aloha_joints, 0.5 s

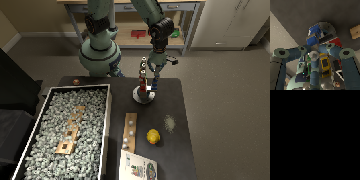R joints 14 19 101 5 55 106, 447 -106 253, -4 4 -100, -54 -84 -2, 18, tips 0 -17 145, 15 8 145, -15 8 145. Torso joints 273. Base. Camera 640 -603 802, -34 49 -81, 86 51 -5
[0.249, 0.327, 1.771, 0.083, 0.958, 1.843, 0.13, 0.000, -0.017, 0.145, 0.015, 0.008, 0.145, -0.015, 0.008, 0.145, 0.273, 0.000, 0.000, 0.000]

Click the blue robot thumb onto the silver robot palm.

[0.248, 0.353, 1.787, 0.086, 0.915, 1.839, 0.01, -0.001, 0.004, 0.133, -0.008, -0.007, 0.129, 0.009, -0.009, 0.127, 0.273, 0.000, 0.000, 0.000]
